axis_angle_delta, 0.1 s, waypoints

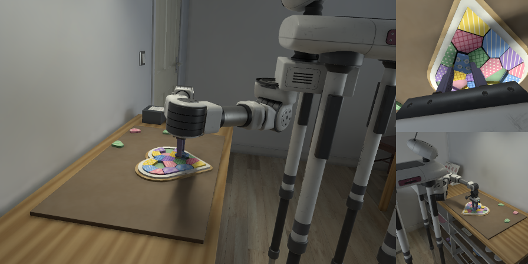R 554 -79 880, 1 0 -100, -2 100 0, 39. Base. Camera 344 952 1332, 13 -93 -33, -98 -16 7

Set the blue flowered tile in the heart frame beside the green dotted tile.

position: -0.1 -0.2 -0.1; rotation: -0.21 0.17 -0.96 0.4; gripper: 3.5
base: 0.0 0.0 0.0
